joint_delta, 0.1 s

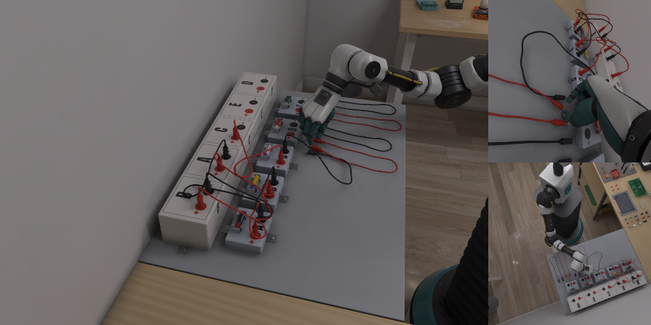R joints 27 31 94 42 -80 -28, 554 -380 858, 6 -12 -99, 88 48 0, 9, tips 15 29 125, 15 64 125, 6 44 74, -10 40 66, -21 39 60. Torso joints 314. Base. Camera 1049 501 1576, -24 -74 -63, -95 33 -2

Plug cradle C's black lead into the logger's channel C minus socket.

R498498498497504498501t500500500i500500500m500500501l500500500 B500500500
